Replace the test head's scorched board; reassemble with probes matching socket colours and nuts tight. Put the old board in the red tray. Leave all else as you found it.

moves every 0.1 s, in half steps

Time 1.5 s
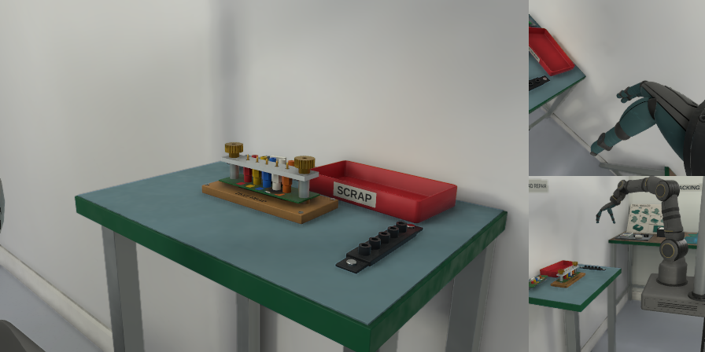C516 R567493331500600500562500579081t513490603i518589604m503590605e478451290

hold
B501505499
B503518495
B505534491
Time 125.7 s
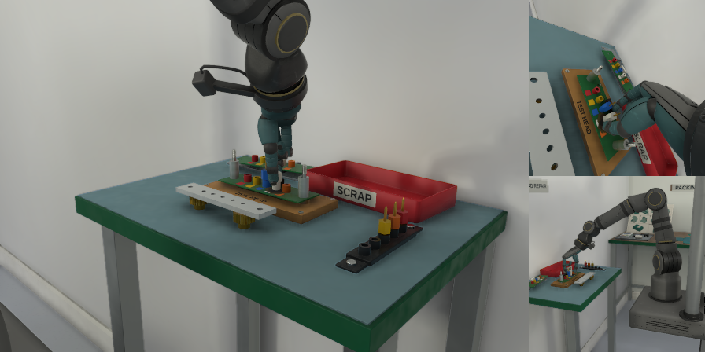C516 R505539398500600500519500598012t512522605i513557605m506536562e464460312

Rt500505500
Rt500505500i500495500
Rt500505500i500495500
Rt500505500i500495500
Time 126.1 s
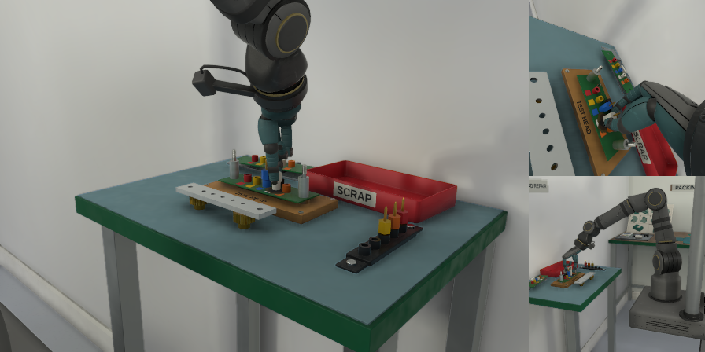C516 R505539398500600500519500598003t513528605i513551606m506536562e464460312

Rt500500499
Rt501504498i501495498
Rt501508497i501492497m500500498
Rt501512496i502490496m500500497
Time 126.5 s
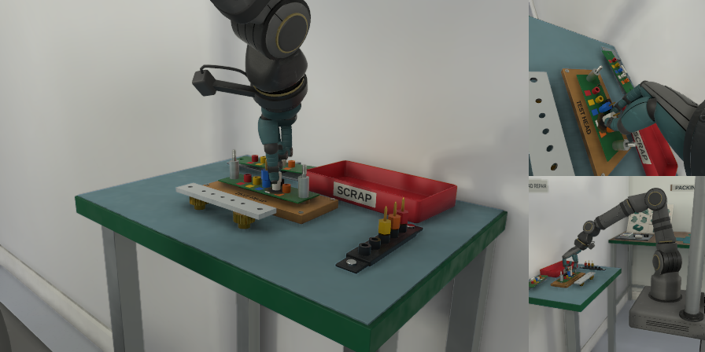C516 R505539398500600500519500598002t513528604i513549605m506536562e464460312

R500498500
R500494500t501511497m500500497
R500490500m500500497
R502488499
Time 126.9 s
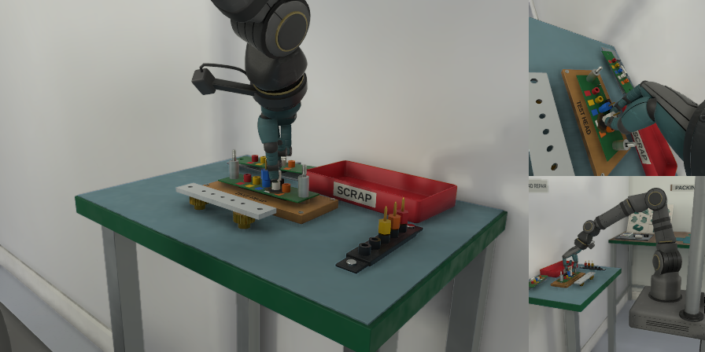C516 R505538398500600500519500598001t513529604i514549605m506536558e464460312

R502486499m500500497
R502486499
R500486500
R501490502m500500498
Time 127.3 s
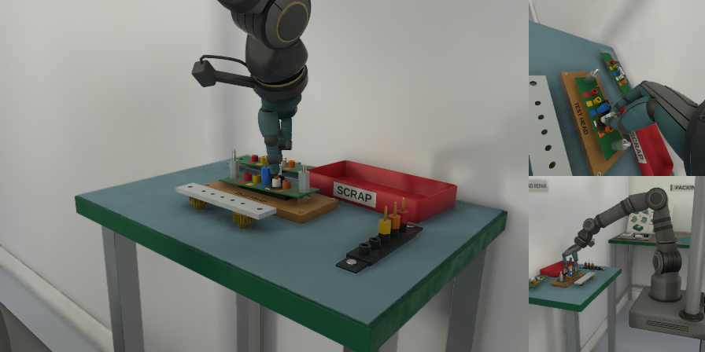C516 R505536398500600500519500598001t513530604i514549605m506536555e462459311

hold
hold
Rm500501499
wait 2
R508490489500496500500
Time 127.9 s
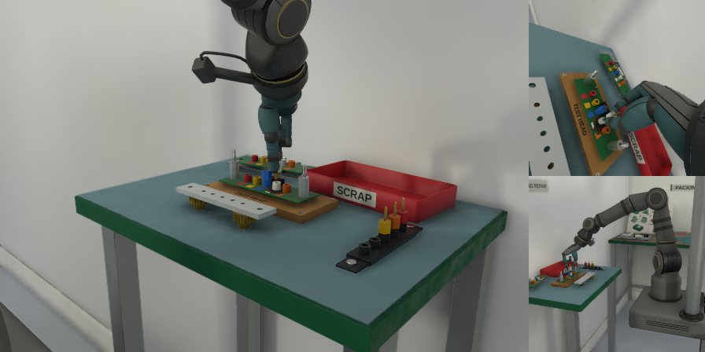C516 R505535398500600500519500598001t513530604i514549605m506537553e462459312

R517478476500490500500
R531460451500482500500
R548450429499474498500
R560458410499466498500e502500477
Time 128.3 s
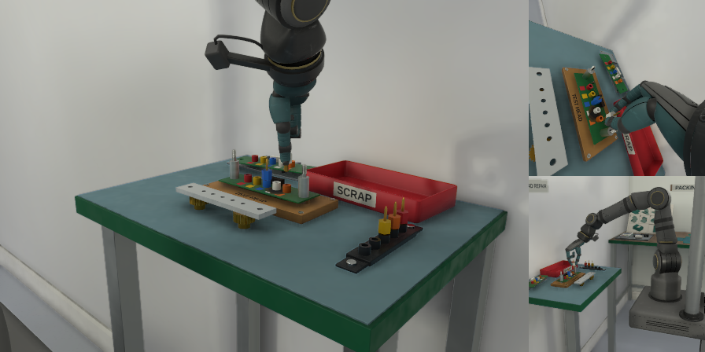C516 R509530391501600500511500599001t513530604i514549605m506537553e459459310

R568476399499460498500
R572500393497458499500
R572516393497458499500
R567528397497460499500
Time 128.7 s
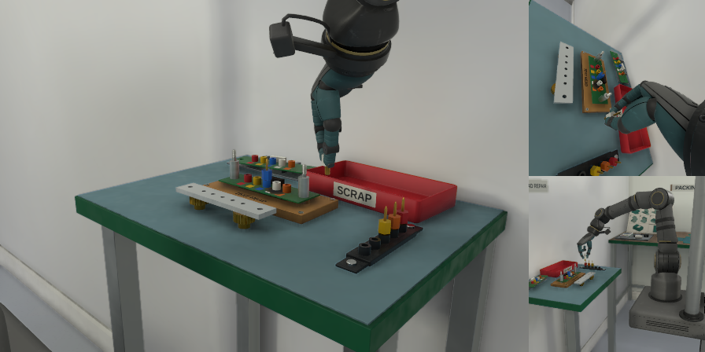C516 R521528374502600499487501599001t513530604i514549605m506537553e466460304

R561534407497464499500
R547542428499472498500
R531548451499480498500
R516544474t502510497
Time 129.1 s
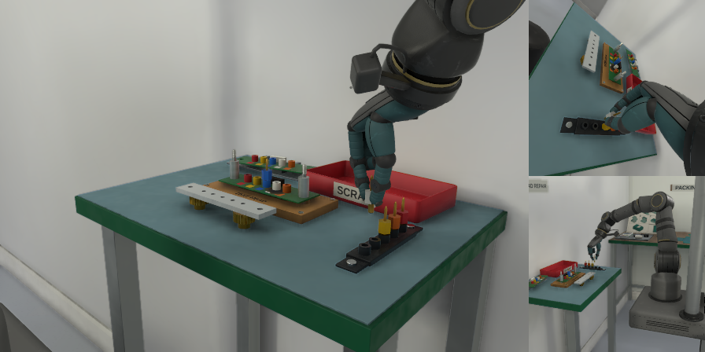C516 R530535360503600499470502595001t513530604i514549605m506537553e475465297

R506534490
hold
hold
R501502502
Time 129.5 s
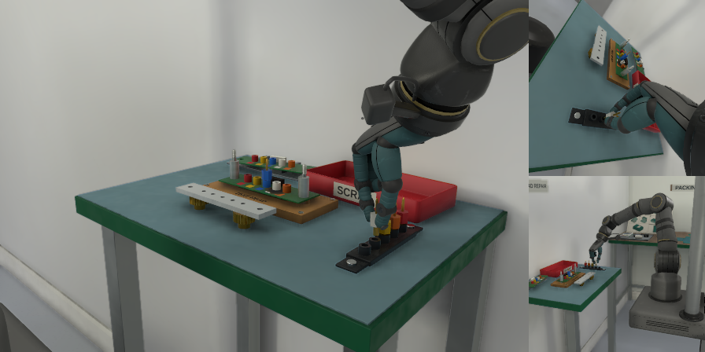C516 R530539359503600499468502595001t513530604i514549605m506537553e478466296

hold
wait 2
R500500500498500501500
R500502500
R500504500
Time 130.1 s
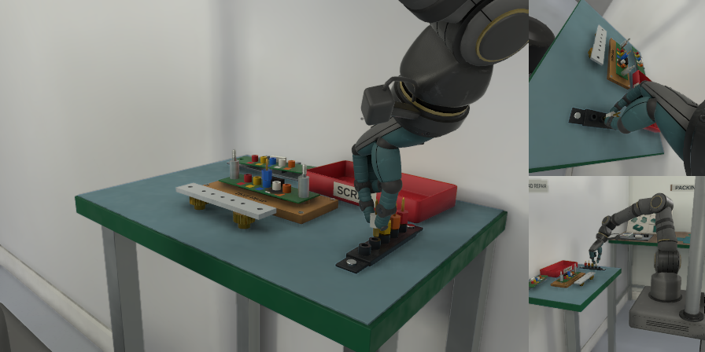C516 R530540359503600498468503595001t513530604i514549605m506537553e478466296

R500506500
R500506500
R501506502
R501506502
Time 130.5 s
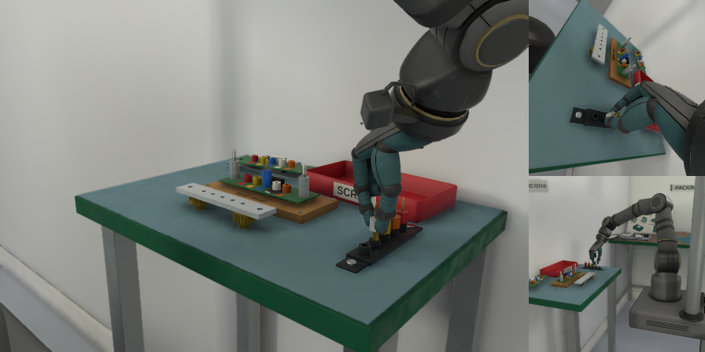C516 R530541359503600498468503595001t513530604i514549605m506537553e478466296

R501508502
R502508499
R502510499
hold
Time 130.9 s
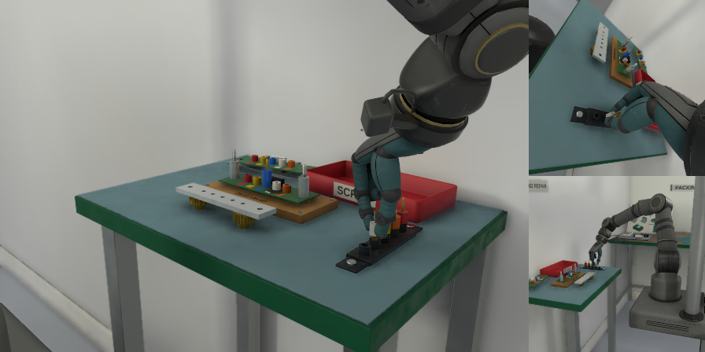C516 R530542359503600498468503595001t513530604i514549605m506537553e479467296

R500504500
R500502500
hold
hold
hold
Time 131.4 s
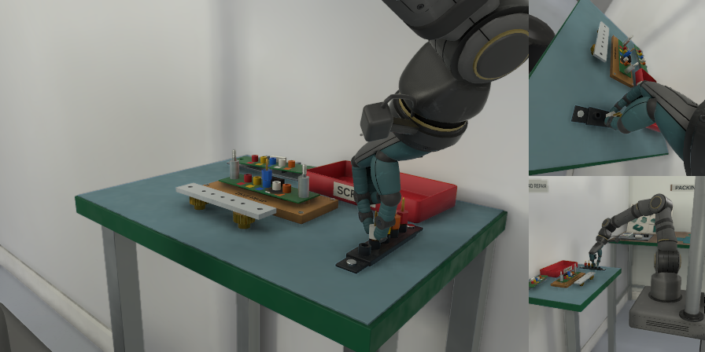C516 R530543359503600498468503595001t513530604i514549605m506537553e479467296

Rt502507498i501492498
R500502500t500503499i500497499
Rt500499500i500501500
R500498500t500499500
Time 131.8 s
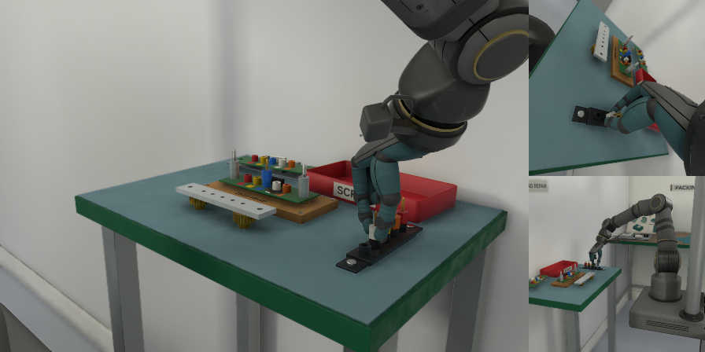C516 R530543359503600498468503595003t513528604i513551605m506537553e479467296

R503486501t500498500i500502500
R501468502t500498500i500502500
R499442503t500494500i500506500m500500501
R495426507501502502500i500505500m500499504
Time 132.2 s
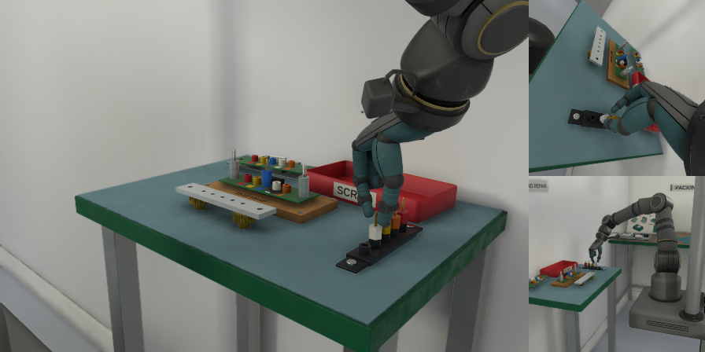C516 R530537359503600498468503595009t513524604i513555605m506537554e477466297

R484428526501510502500m500500505
R469444549501518502500i499501500m500500505
R451462576501528502500m499500505
R434474596501534502500
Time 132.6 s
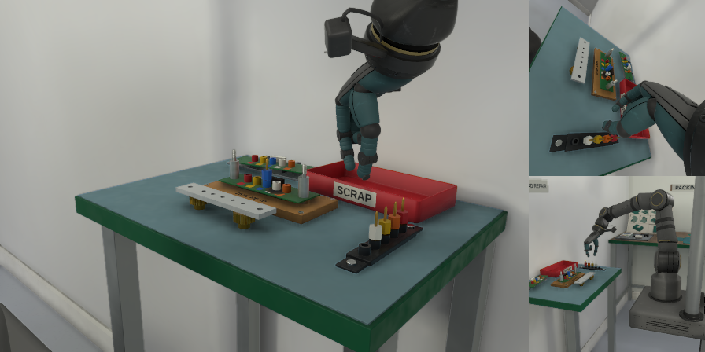C516 R524527368502600498479502598012t513522604i513557606m505537560e470462301

R425480609501538502500
R420482613503540501500m500500501
R421488615503542501500m500500501
R424496612503542501500
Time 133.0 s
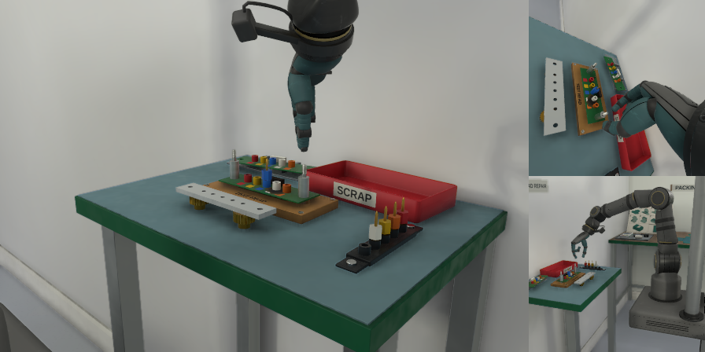C516 R511525387501600499502501600012t513522604i513557606m505536562e459459309

R435520597503536501500
R448542580504530503500
R466562553
R481570529503510501500
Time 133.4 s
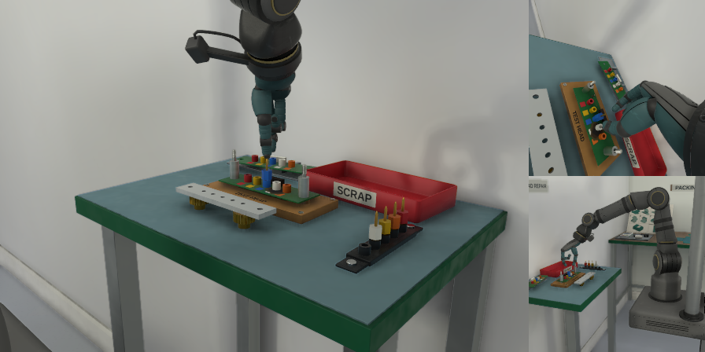C516 R503532400500600500518500598012t513522604i513557606m505536562e460459311

R493560513
R497542504
R500522500
hold
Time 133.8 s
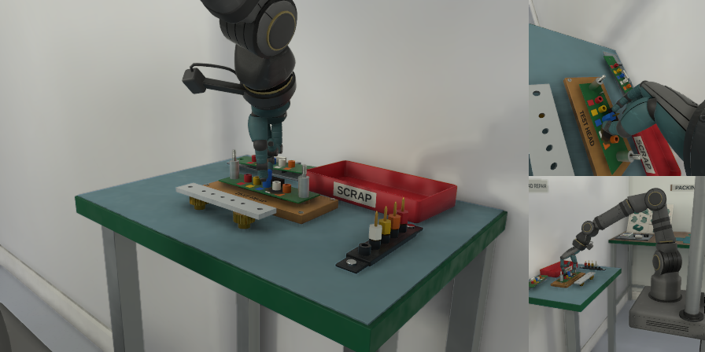C516 R502539401500600500520500598012t513522604i513557606m505536562e464460312

hold
hold
Rt500502500i500496500
Rt499505500i500494500
Ri500494500
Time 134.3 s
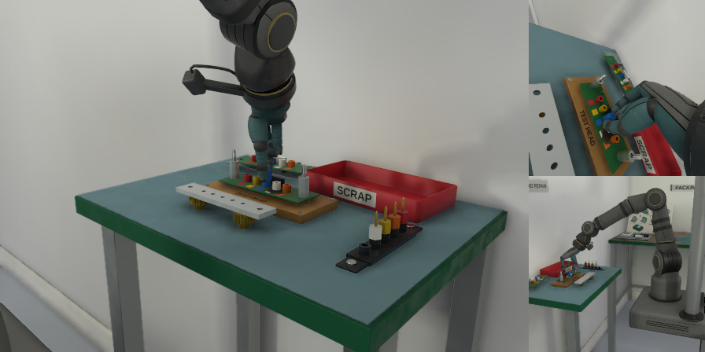C516 R502539401500600500519500598008t513525604i513553606m505536562e464460312

Rt500504500i501494500
Rt500504500i501494500
Rt500504500i501494500
Rt500501500i500497499
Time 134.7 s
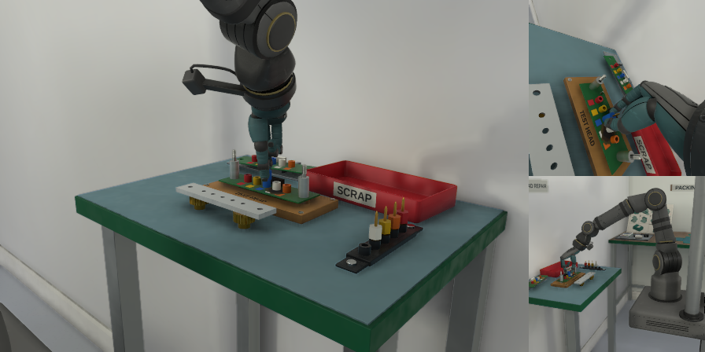C516 R502539401500600500519500598003t512527605i513549607m505536562e464460312

Rt501505498i501493497m500500499
Rt501509497i502489496m500500497
Rt501511496i502489495
Rt501511497i502488496m500500497
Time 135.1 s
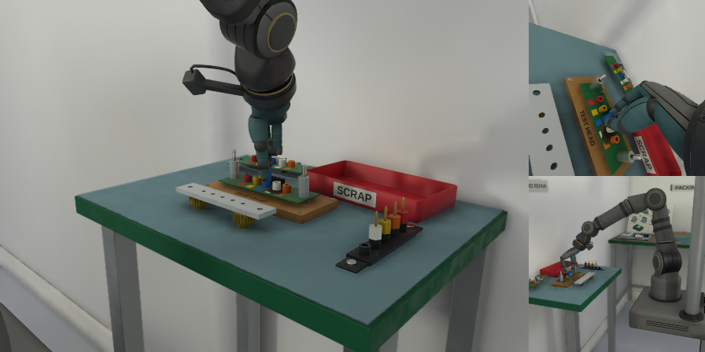C516 R502539401500600500519500598002t513528604i514548605m505537560e464460312

R502496499m500500497
R502490499
R502486499m500500497
R500484500
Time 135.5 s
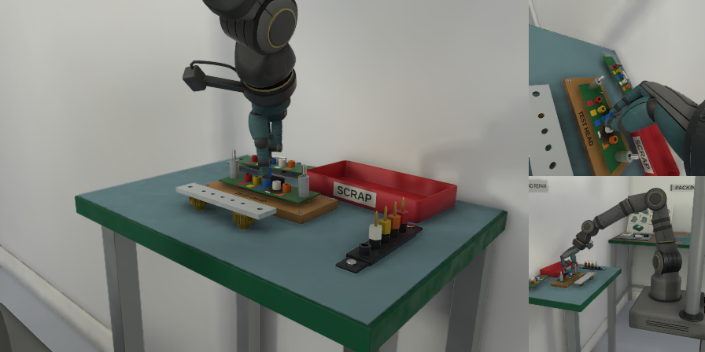C516 R502537401500600500519500598002t512528604i514548606m505537556e464460312

R500486500
R502486499i501489496m500500498
hold
hold
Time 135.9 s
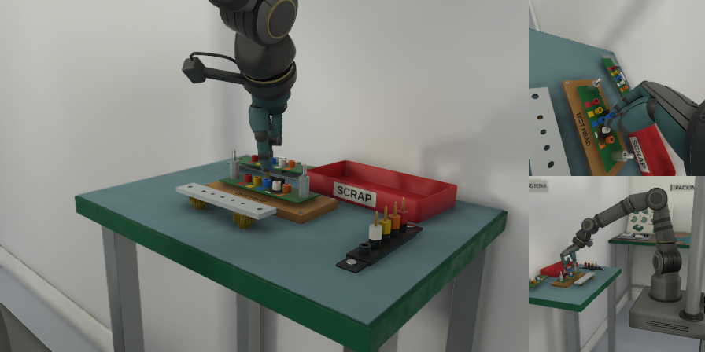C516 R502535401500600500519500598002t512528604i513547606m505537554e462460312

Rm500501498
hold
hold
R507492487500496500500
R517488471498490501500e499498485
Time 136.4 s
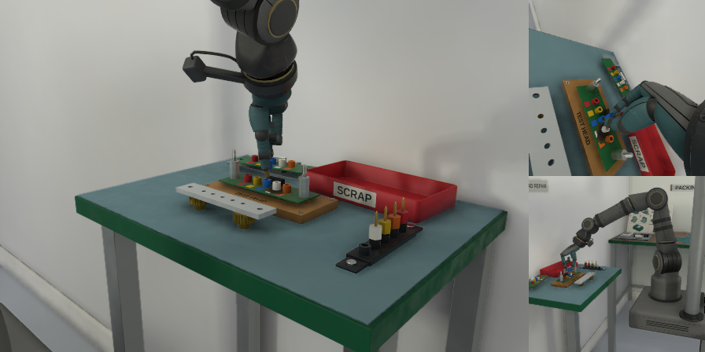C516 R502535400500600500518500598003t512528604i513547606m505538553e462460312

R533490441497480499500e501498475
R549498415496472500500
R561504394496464500500
R566508382496460500500
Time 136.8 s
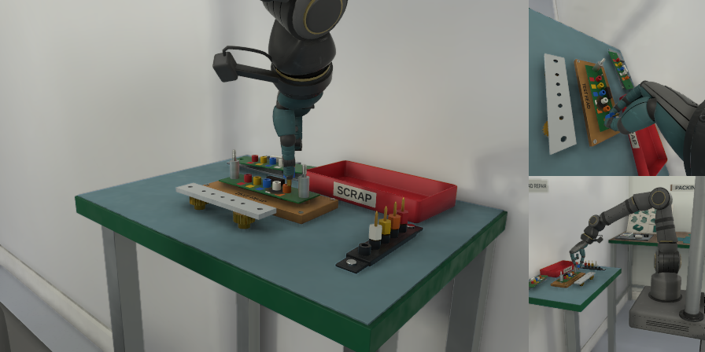C516 R509534388500600498505502600003t512528604i513547606m505538553e463459307

R570508376496458500500
R570508376496458500500
R566508382496460500500
R561508394496464500500
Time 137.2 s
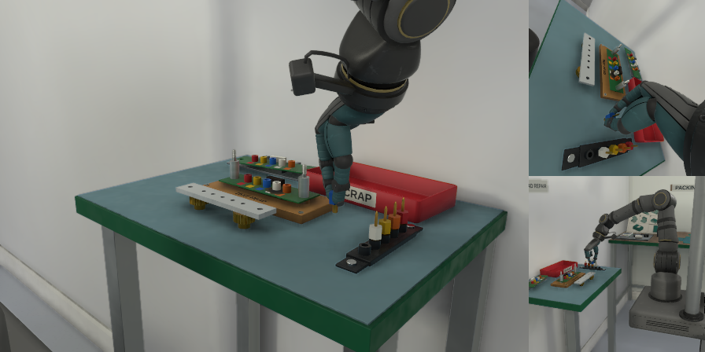C516 R522536365501600496478504598003t512528604i513547606m505538553e470462298

R546508421496474500500
R530508449497482499500
R514512475
R506516490
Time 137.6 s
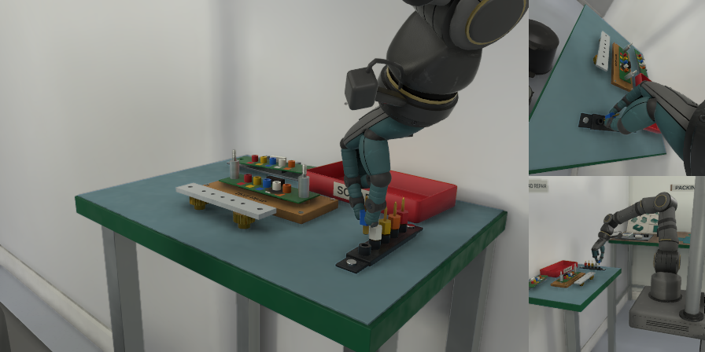C516 R527538356502600496468505595003t512528604i513547606m505538553e475465293

R501514497
Rt502512496
hold
hold
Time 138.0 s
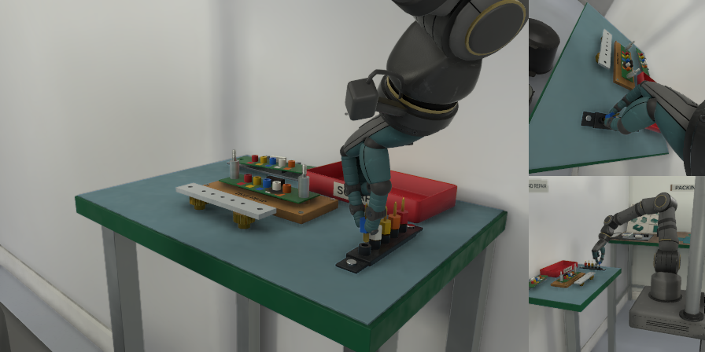C516 R527539356502600495468505595002t513528604i513548606m505538553e476466293

hold
hold
R503500501501500502500
R503502501503500505500
R503506501
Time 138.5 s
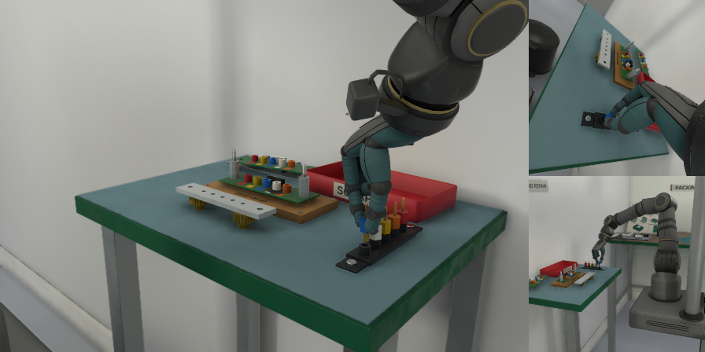C516 R527539356501600496468504595002t513528604i513548606m505538553e476466293

R500506500
R500506500501500502500
R500506500
R502508499
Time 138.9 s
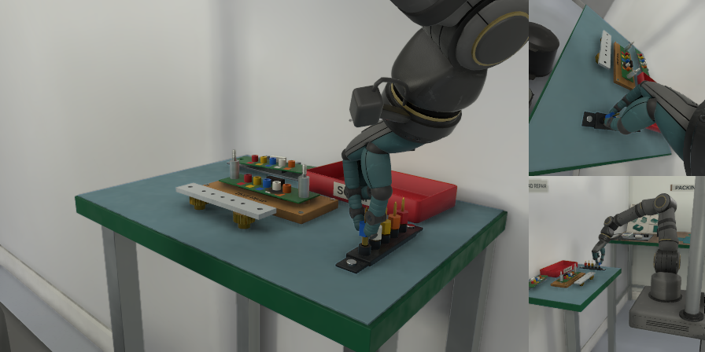C516 R527540356500600497468503595002t513528604i513548606m505538553e477467292

R500508500
R500510500
R500508500
R500508500
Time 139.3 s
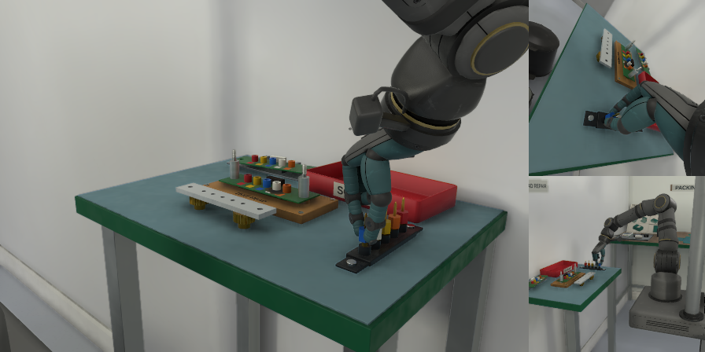C516 R527542356500600497468503595002t513528604i513548606m505538553e478467292

hold
hold
hold
Rt501508498i501492497
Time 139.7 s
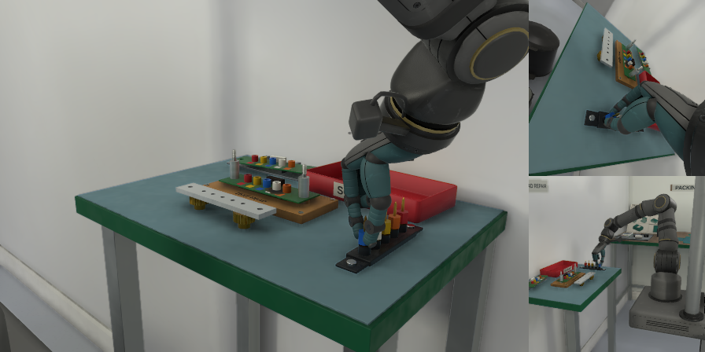C516 R527542356500600497468503595002t513528604i513548606m505538553e478467292

R503502501t500503499i500497499
Rt500499500i500501500
R503498501t500499500i500501500
R500486500t500498500i500502500
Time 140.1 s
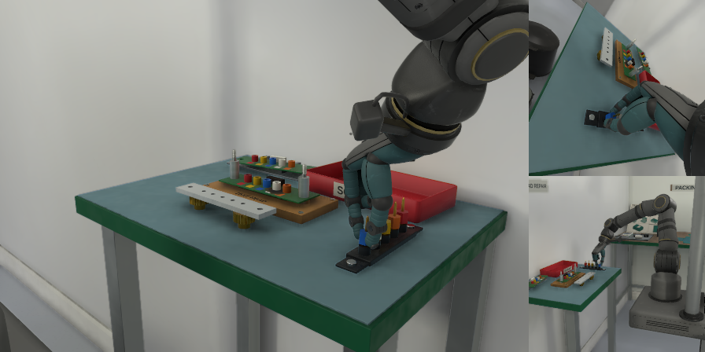C516 R527542356500600497468503595005t513526605i513550606m505538553e479467292

R500472500t500498500i499502500
R500450500t500495500i499507500m500500501
R500436504t500494500i499508500m500500502
R495440516500506500500t500496500m500499506
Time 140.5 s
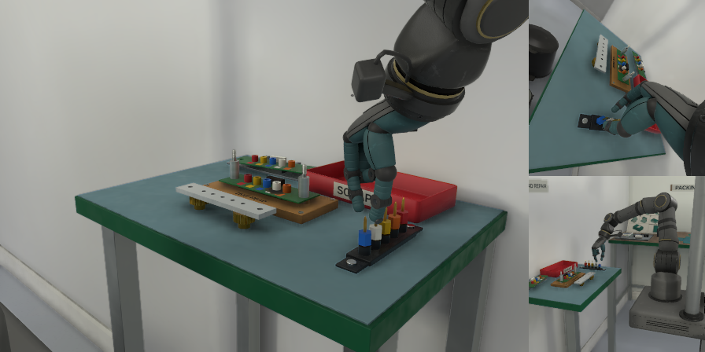C516 R527534356500600497468503595013t512521605i512556606m505538554e476466293

R487456533500514500500m500497505
R478474560500526500500m500499505
R469482582502536499500m500501503
R464486598503542501500m500501503
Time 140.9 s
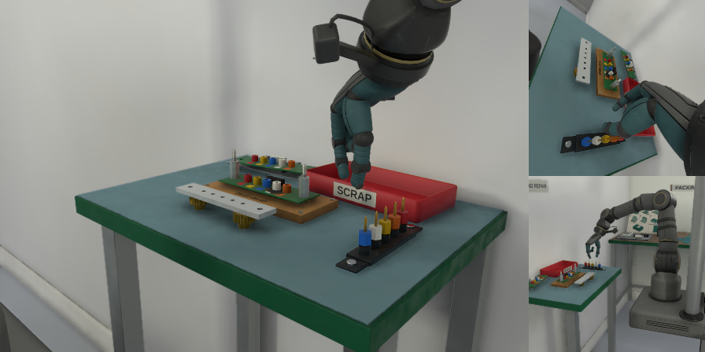C516 R523529366500600497483503599015t512520605i512559606m505536560e470462297

R460486605504546500500
R461488606504546498500m500500502
R463492601504544498500
R469508585504536498500
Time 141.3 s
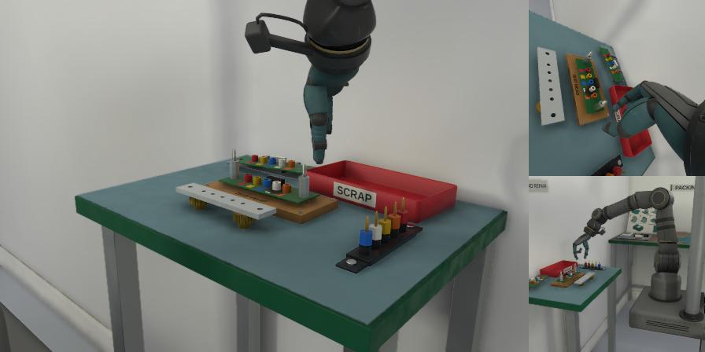C516 R517527384499600499510501600015t512520605i512559606m505536562e463459305

R478526563504528498500
R487548538
R495556518502508499500
R498552505
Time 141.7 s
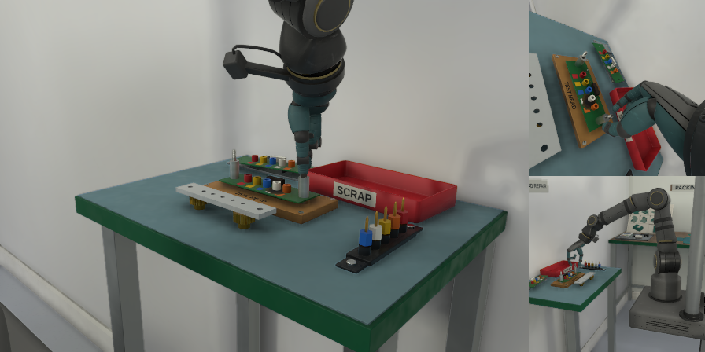C516 R514535390500600500519500598015t512520605i512559606m505536562e465460308

R500538500
hold
R502508499
hold
